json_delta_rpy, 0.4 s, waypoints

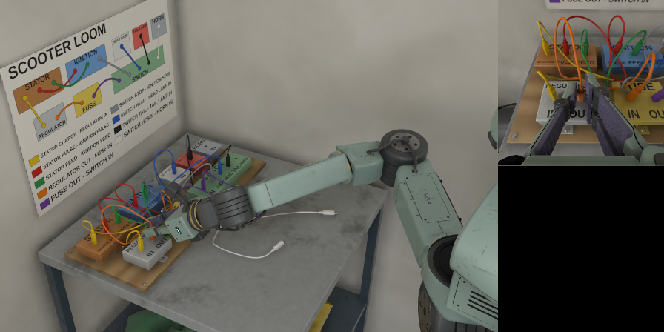R 861 82 69, 82 15 -56, 18 -98 0, 11. Base. Camera 67 708 892, 53 -64 -56, -77 -64 -1

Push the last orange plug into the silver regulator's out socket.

{"arm": {"position": {"x": 0.7, "y": -0.6, "z": -4.2}, "rotation": {"roll": 0.0, "pitch": 1.4, "yaw": 0.0}, "grip": 0.00}, "base": {"forward": -0.1, "left": 0.0, "turn_left": 0.0}}
